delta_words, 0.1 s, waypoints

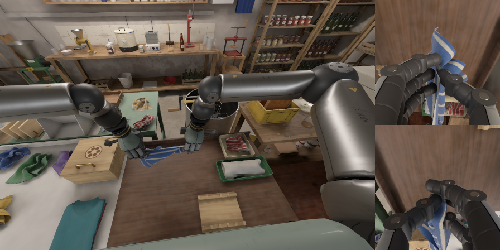R 6 496 324, -20 98 -2, 11 0 -99, 0, tips 0 -3 145, 23 -5 143, 0 14 149, -23 -4 143. L -200 493 297, 21 98 2, -10 0 99, 0, tips 0 8 144, 23 -5 145, 0 -10 147, -23 -6 146. Base. Camera 778, 0 73 69, 100 0 0

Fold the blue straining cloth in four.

R right 0 tipaway 0t500516491i500499500m500482493r500499500 L right 0 close 1t500498499i500501500m500504498r500500500 B500500500
